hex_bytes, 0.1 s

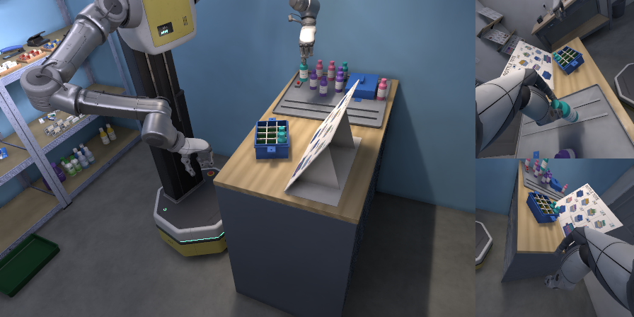R -199 719 866, 0 100 0, 88 0 48, 31, tips 13 18 134, 16 83 135, 7 47 80, -11 44 71. L 238 656 1506, 1 100 0, 19 0 98, 6, tips 16 -36 134, 16 -68 135, 7 -48 68, -11 -47 60. Base. Camera 1700, -7 62 78, 99 11 0

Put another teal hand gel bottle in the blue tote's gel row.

800800800800800800B3680080080080080080080080080080080080085D6D980F8017F7895FFF800800800800800800800800800800800800800800800
